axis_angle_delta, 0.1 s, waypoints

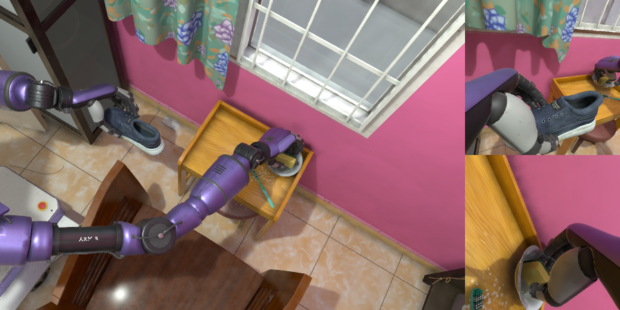R 974 -957 571, 13 -55 -83, 99 13 7, 46, tips 26 46 218, 37 118 219, 7 118 219, -22 119 213, -48 122 191. L 690 -346 713, -3 -66 -75, -100 4 0, 78, tips 27 -30 217, 37 -132 219, 7 -137 219, -22 -143 213, -48 -140 191. Camera 180 -933 2303, 36 9 -93, 50 -86 11

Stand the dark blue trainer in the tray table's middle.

right position: -0.7 1.0 7.0; rotation: -0.57 0.76 0.30 0.2; gripper: 4.6; thumb: 0.0 0.0 0.0; index: 0.0 0.0 0.0; middle: 0.0 0.0 0.0; ring: 0.0 -0.1 -0.1; little: 0.0 0.0 0.0
left position: 0.0 0.0 0.2; rotation: -0.72 0.24 -0.65 0.9; gripper: 6.3; thumb: -0.1 -2.8 -0.5; index: 0.0 1.3 -0.2; middle: 0.0 1.0 -0.3; ring: 0.0 0.3 0.0; little: 0.0 0.2 0.0
